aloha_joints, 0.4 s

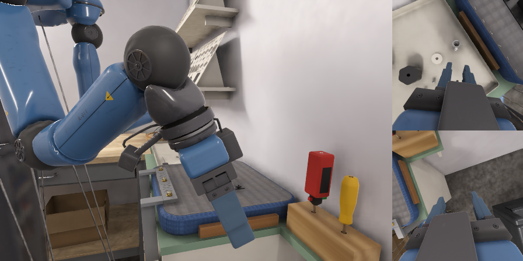R joints 34 21 102 16 -102 -34, 549 -458 200, 42 4 -91, 10 -99 0, 64. L joints 38 -5 109 32 -88 -62, 449 350 83, 51 -28 -81, -47 -88 1, 29. Torso joints 804. Base. Camera 491 -733 368, 3 98 -17, 100 -3 1
[0.655, -0.089, 1.906, 0.559, -1.540, -1.079, 0.30, 0.594, 0.366, 1.773, 0.282, -1.786, -0.588, 0.68, 0.804, 0.000, 0.000, 0.000]

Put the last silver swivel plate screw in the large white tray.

[0.304, -0.130, 2.070, 0.341, -1.528, -0.609, 0.30, 0.594, 0.366, 1.773, 0.283, -1.786, -0.588, 0.68, 0.804, 0.000, 0.000, 0.000]
